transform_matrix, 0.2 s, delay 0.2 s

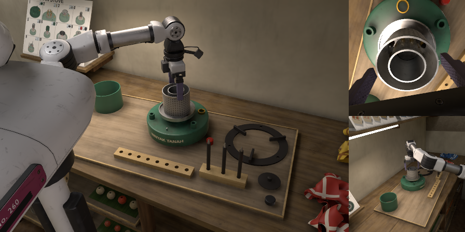R 760 -196 195, -1 1 -100, -88 -47 0, 110. Base. Camera -163 -446 779, 77 22 -60, 23 -97 -5
matrix: 0.467 -0.884 -0.006 0.760 -0.884 -0.467 0.010 -0.196 -0.012 0.001 -1.000 0.195; gripper: 0.110
base: 0.000 0.000 0.000

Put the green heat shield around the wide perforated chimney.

matrix: 0.466 -0.885 -0.006 0.766 -0.885 -0.466 0.010 -0.154 -0.012 0.001 -1.000 0.222
